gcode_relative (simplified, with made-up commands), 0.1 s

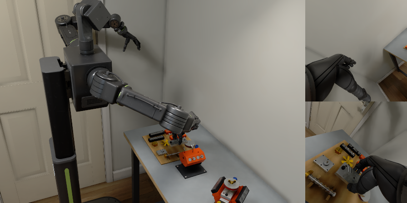R 465 -147 70, 1 0 -100, 0 100 0, 35, tips 13 16 104, 20 64 105, 5 64 105, -8 35 48, -18 34 43. L 400 398 422, 0 0 -100, -100 0 0, 81, tips 13 10 103, 18 -89 104, 3 -90 105, -11 -90 102, -24 -88 86. Base. Camera -165 -1238 940, 36 82 -45, 92 -39 2

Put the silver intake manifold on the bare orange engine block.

T1 G91 G1 X-0.1 Y-12.2 Z14.2 A0.0 B0.0 C0.0 S20.7
